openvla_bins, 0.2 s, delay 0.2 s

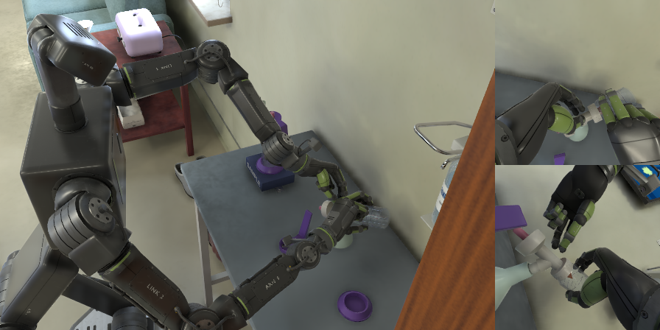R 299 127 1279, 85 11 51, 11 -99 2, 44, tips 16 17 124, 25 76 126, 7 76 125, -10 42 56, -22 42 51. L 240 91 1323, 42 90 6, -69 37 -62, 4, tips 15 -37 124, 24 -56 126, 6 -57 125, -10 -40 66, -21 -39 59. Base. Camera 1095, 0 -74 -68

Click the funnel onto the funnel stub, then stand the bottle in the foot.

128 130 130 128 128 128 78 128 128 128 128 128 128 128 128 128 128 128 128 128 128 128 128 132 130 128 128 128 13 128 128 128 128 128 128 128 128 128 128 128 128 128 128 128 128 128 128
